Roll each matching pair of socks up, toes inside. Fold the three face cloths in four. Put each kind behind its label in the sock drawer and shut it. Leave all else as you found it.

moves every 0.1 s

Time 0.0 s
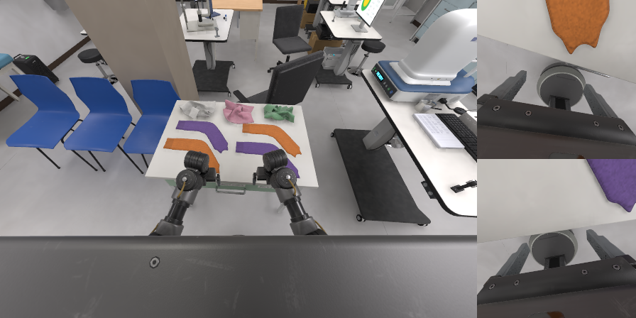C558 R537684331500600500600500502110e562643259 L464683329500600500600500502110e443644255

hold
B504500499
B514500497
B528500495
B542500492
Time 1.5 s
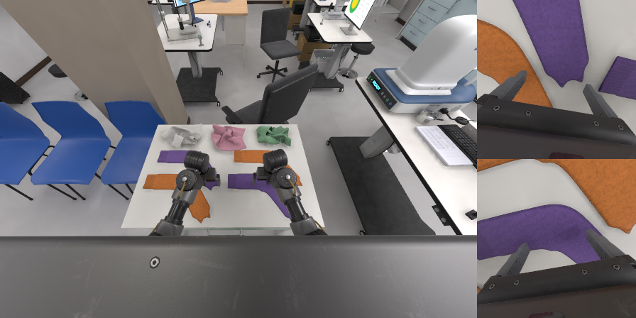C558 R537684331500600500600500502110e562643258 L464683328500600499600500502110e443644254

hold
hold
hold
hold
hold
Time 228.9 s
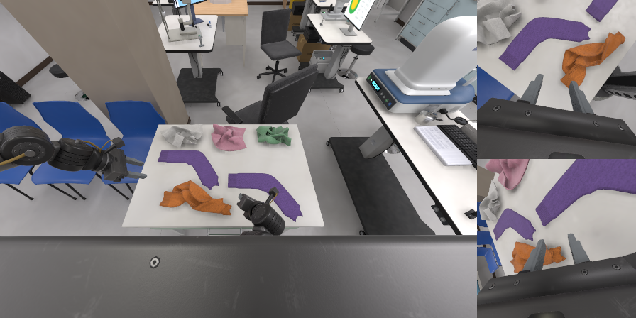C558 R510665306474579556584547472043e552641219 L408642326540588526546505411051e347555262

hold
hold
R500500501
R499498503502499499500
R496493509505496499500
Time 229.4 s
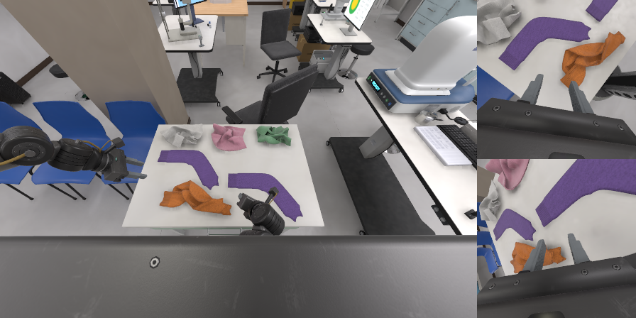C558 R510664306474579556584547473043e552641220 L408642326540588526546505411051e347555262

R493487516508493498500
R490482522511491497500
R485476526514488496500
R480471528518485495500
R475466528521481494500
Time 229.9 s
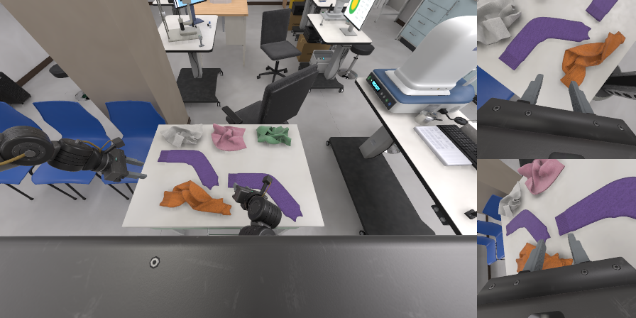C558 R504655317468568566589545497043e557644229 L408642326540588526546505411051e347555262

R470463525523478494500
R466462519524476493500
R462463511524474492500
R458464501525471491500
R457470490525468491500 L500500500
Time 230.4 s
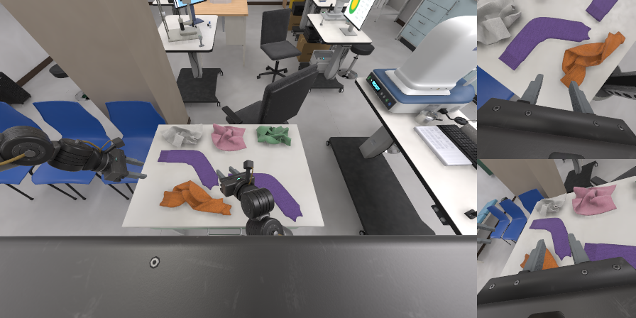C558 R486637325446545571584524548043e571645250 L408642326540588526546505411051e347555262

R458477478524466490500e542486559
R463487468522465489500e540480562
R470496458519463488500e537474562
R481508450516462487500e536468563
R494519446513463485500e533463562
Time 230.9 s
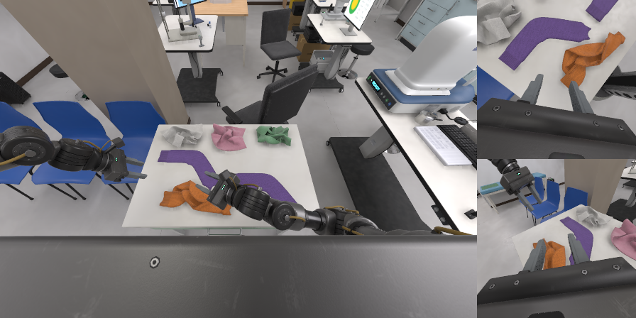C558 R470632309418536544542485590043e588635278 L408642326540588526546505411051e347555262

R511532446511463481500e531457561
R529542452508466478500e528452556
R548550461505469474500e527449551
R565552472503473471500e525447546
R580550484502478469500e523447539
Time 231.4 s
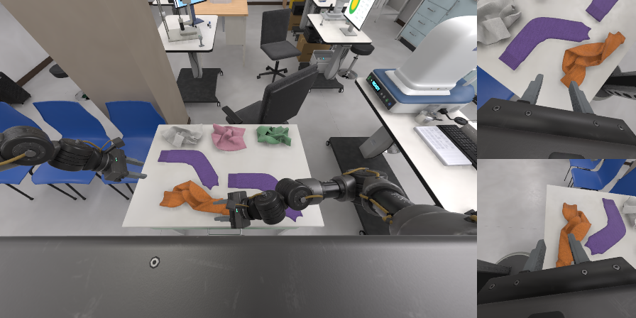C558 R486652288423564506481468593043e602614302 L408642326540588526546505411051e347555262

R589545495501483468500e521448534
R594537504501487467500e518449529
R595527510501490468500e515452524
R593518515501493470500e514456518
R587510517502496472500e512461515
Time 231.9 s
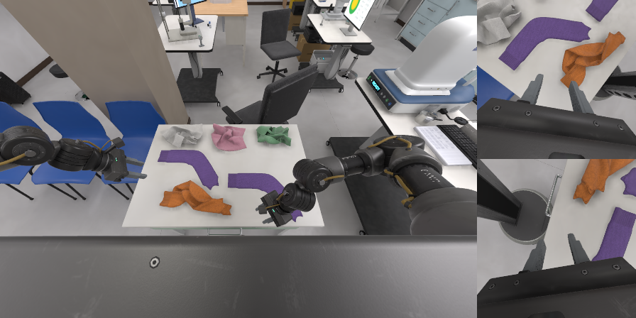C558 R530668290465594496449484585043e613591314 L408642326540588526546505411051e347555262

R577503517502498476500e509466510
R567498515502499479500
R553496512501500483500
R540495509501501487500
R526497506501501491500
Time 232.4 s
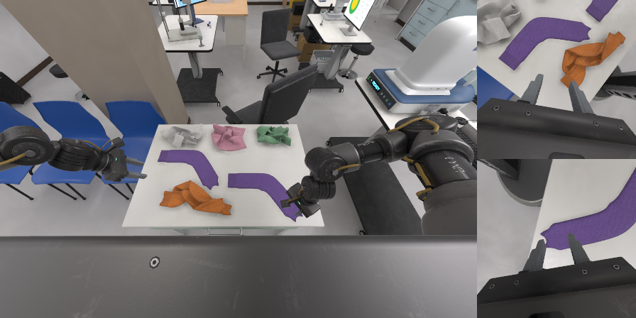C558 R560667298496600499446498584043e618578317 L408642326540588526546505411051e347555262

R513498503
hold
hold
hold
L506500501499497501500
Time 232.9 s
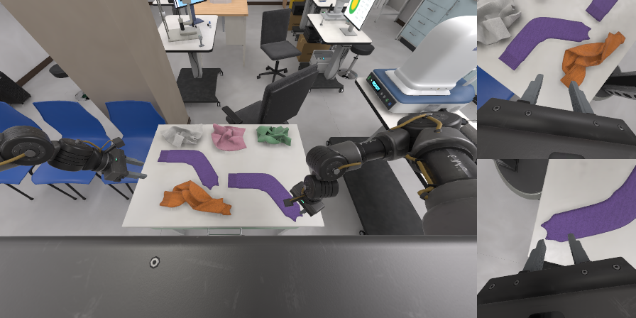C558 R564667298500600500446500584043e618577317 L408642326540588526546505411051e347555262

R500501500 L513501502498493501500
R500501501 L522503503497488502500
R501502502 L528505503497485503497
R501502502 L532507503497483503500
R501503501 L533508503496483503500
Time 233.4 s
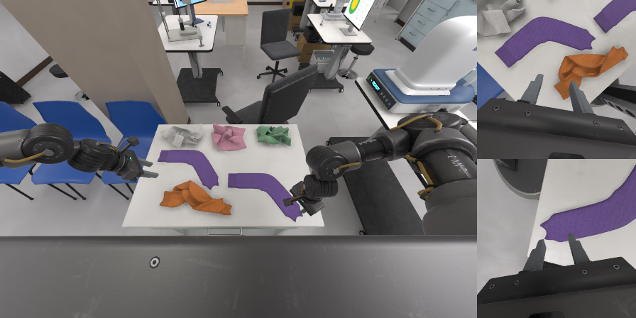C558 R564667299500600500446500584043e618577317 L419644327531591529563503422048e351557273

R500503501500499500500 L533508504496483503500
R500503501 L534509504496483503500e531504552
R500503501 L534511504496482503500
R501504501 L535511504496482503500
R502505501 L535512504496482503500
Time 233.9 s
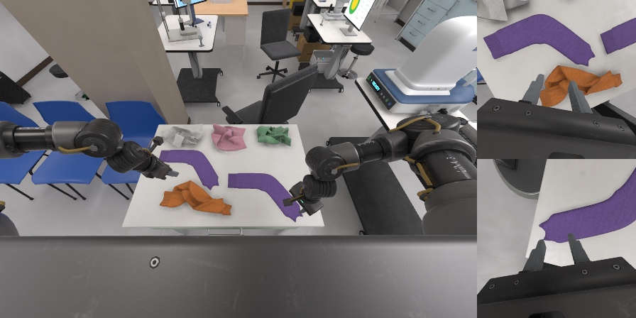C558 R564669299500600500445500584043e618578316 L436649329518594530583502444048e366560298

R502505501 L535512504496483503497
R501504500 L536513504496483503497
R500504500 L536513504496482503500e563505543
R501504500 L536514504496483503500e563504537
R501505500 L538514504496484502500
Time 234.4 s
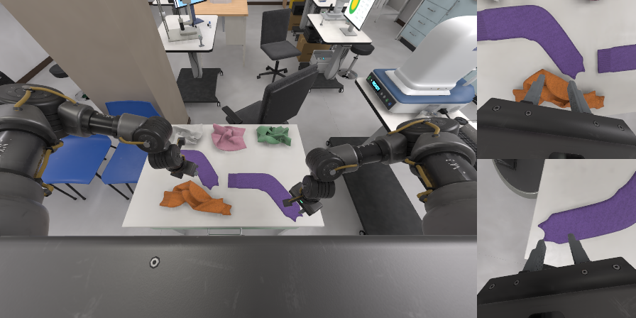C558 R564671300500600500445500584043e619580315 L452655332506596527595503468045e394563321

R502505500 L541515504495487501500
R501505500 L544515505495490500500
R501505500 L546516506494492500500e547524509
R501506500 L549518507494493500500e546532504
R502507500 L548520507494493500500
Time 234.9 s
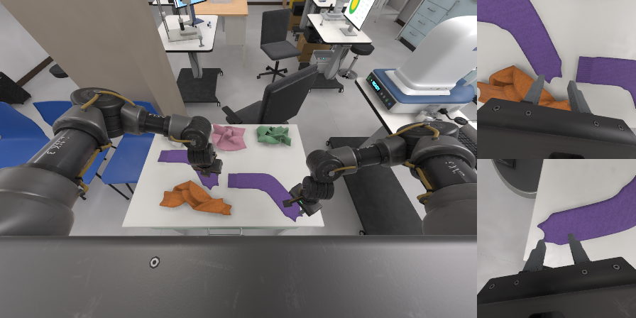C558 R565674300500600500445500584043e620582314 L473663335501598519599502486045e419573328

R502508500 L546522507495492499500
R502509500 L542524506495492499500
R501511500 L537526505495493499500
R500515500 L528530504496495500500
R499519499 L520533502497496499500
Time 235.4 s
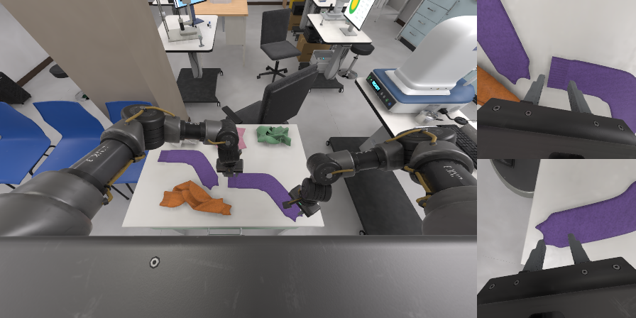C558 R566680300500600500445500584043e621585312 L495676338499600508600501500045e440583327

R500520499 L512532501
R500519500e498509497 L507527500e512514493
R500512500e498504499 L502516500500500500500
Re499501500
hold
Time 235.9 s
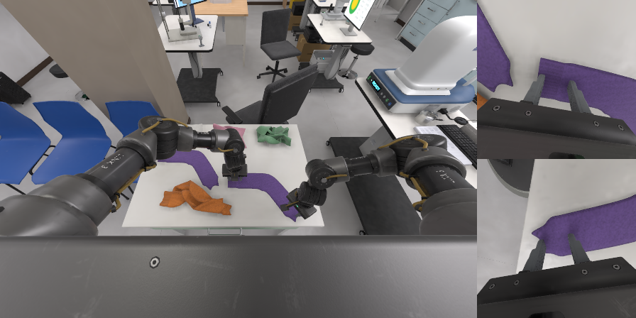C558 R566687300500600500445500584043e620589310 L499687338500600506600500502045e446589324

hold
L500500500
R500500500
R500502500 L500502500
R500503500 L500503500
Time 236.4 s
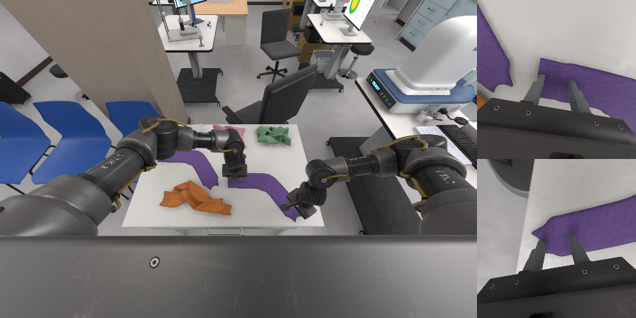C558 R566687300500600500445500584043e620589310 L499687338500600507600500502045e446589324

R500504500 L500504500
R499504500 L500503500501500500500
R499504500 L500504499
R500503500 L500504499
R500503500 L500504500
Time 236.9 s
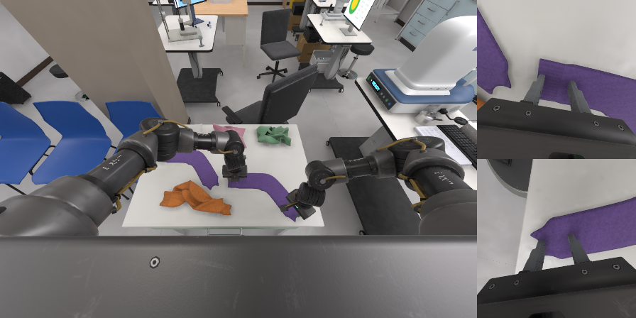C558 R566689300500600500445500584043e620590310 L499689339500600508600500502045e446590324

R500499500 L500500500
hold
hold
hold
R500500500
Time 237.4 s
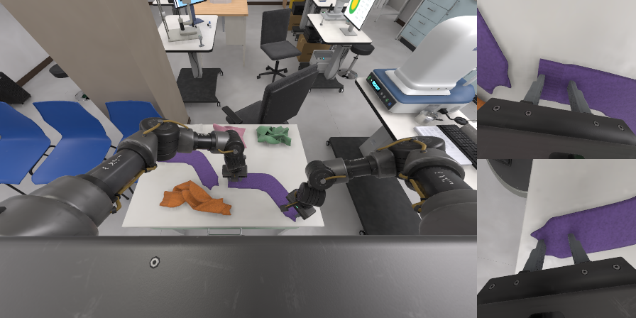C558 R566689300500600500445500584043e620590310 L499688338500600507600500502045e446590324

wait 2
R500501500 L500501500
R500502500 L500502500
hold
R500501501500500500495 L500502500500500500494
R499501502 L502502500
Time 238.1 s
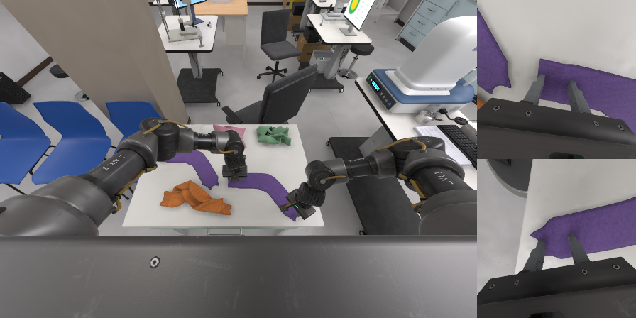C558 R566689300500600500445500584043e620590310 L499689339500600507600500502045e446591324

R499502503500500500490 L503502500500500500490
R498502503 L504502500500500500493
R498501503500500499492 L504502500500500500490
R498502504 L504502500
R499502504499501500494 L504502500500500500495
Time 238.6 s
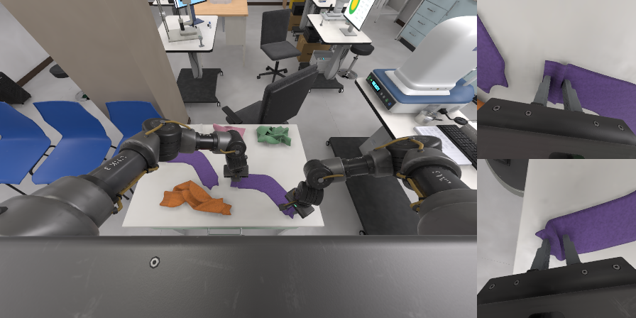C558 R565689301500600500445500584025e619590311 L500689339500600507600500502025e448591324

R498501504 L504502500
R498501504500500500493 L504502500500500500493
R498502504 L505502500
R498502504500500500496 L504502500500500500495
R498502504 L504502500
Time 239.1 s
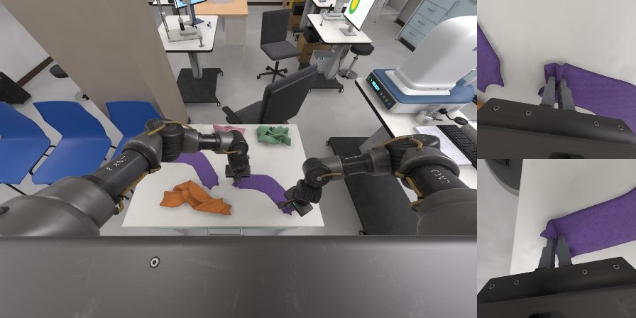C558 R564689303500600500445500584007e618590311 L502689338500600507600500502007e450591324

R498501504500500500495 L504502500
R498502504 L504502500
L504502501
R499501502
L501502500
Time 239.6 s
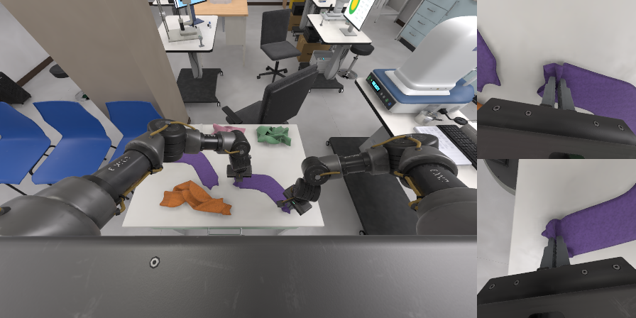C558 R563689304500600500446500584003e617590312 L504689339499600507600500502007e451591323

R499502501
hold
R500502500
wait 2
R500500500 L500500500
R500497500 L500498500499500499500
